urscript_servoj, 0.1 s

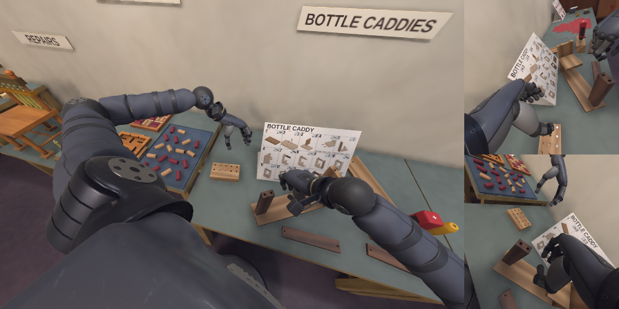R joints 58 24 -73 122 47 -76 32, 394 54 250, 0 0 -100, 52 85 0, 7, tips 17 31 106, 18 63 108, 7 44 74, -10 40 66, -21 39 59. L joints 36 81 -44 111 103 -51 -4, 451 304 268, -18 -29 -94, -87 50 2, 61, tips 15 -9 125, 21 -85 126, 4 -84 125, -12 -85 121, -27 -88 109. Torso joints 820. Base. Head 40 51. Camera 109 49 726, 48 41 -77, 64 -77 0
servoj([1.0114, 0.4170, -1.2721, 2.1356, 0.8200, -1.3188, 0.5498]) # right
rq_move(235) # right
set_thumb([0.017, 0.031, 0.106]) # right
set_index([0.018, 0.063, 0.108]) # right
set_middle([0.007, 0.044, 0.074]) # right
set_ring([-0.010, 0.040, 0.066]) # right
set_little([-0.021, 0.039, 0.059]) # right
servoj([0.6234, 1.4139, -0.7622, 1.9444, 1.7946, -0.8833, -0.0781]) # left
rq_move(93) # left
set_thumb([0.015, -0.009, 0.125]) # left
set_index([0.021, -0.085, 0.126]) # left
set_middle([0.004, -0.084, 0.125]) # left
set_ring([-0.012, -0.085, 0.121]) # left
set_little([-0.027, -0.088, 0.109]) # left
set_torso([0.820])
set_base([0.000, 0.000, 0.0000])
set_head([0.6993, 0.8862])

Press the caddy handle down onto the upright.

servoj([1.0152, 0.2957, -1.3191, 2.0476, 0.7942, -1.3024, 0.5329]) # right
rq_move(234) # right
set_thumb([0.017, 0.031, 0.107]) # right
set_index([0.018, 0.062, 0.108]) # right
set_middle([0.006, 0.044, 0.074]) # right
servoj([0.6685, 1.4560, -0.7411, 1.9864, 1.6647, -0.9157, -0.0284]) # left
set_thumb([0.015, -0.008, 0.125]) # left
set_index([0.021, -0.086, 0.126]) # left
set_middle([0.004, -0.085, 0.125]) # left
set_little([-0.027, -0.087, 0.109]) # left
set_base([0.000, 0.000, -0.0005])
set_head([0.6970, 0.8867])
